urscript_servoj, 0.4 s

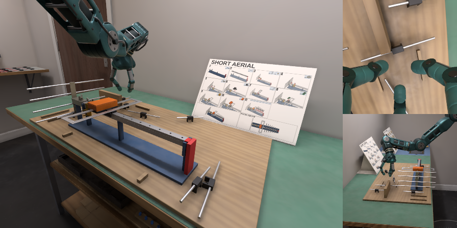R joints -20 43 62 40 -114 74, 542 240 123, 11 5 -99, 74 -68 4, 38, tips 0 -28 153, 24 14 152, -24 14 152. Torso joints 708. Base. Camera 20 -361 315, 77 51 -38, 56 -82 5
servoj([-0.3528, 0.7549, 1.0891, 0.6898, -1.9900, 1.2942])
rq_move(189)
set_thumb([0.000, -0.028, 0.153])
set_index([0.024, 0.014, 0.152])
set_middle([-0.024, 0.014, 0.152])
set_torso([0.708])
set_base([0.000, 0.000, 0.0000])

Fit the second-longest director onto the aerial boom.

servoj([-0.3494, 0.7176, 1.1394, 0.7143, -1.7845, 1.7710])
rq_move(188)
set_thumb([0.000, -0.027, 0.153])
set_middle([-0.024, 0.014, 0.153])
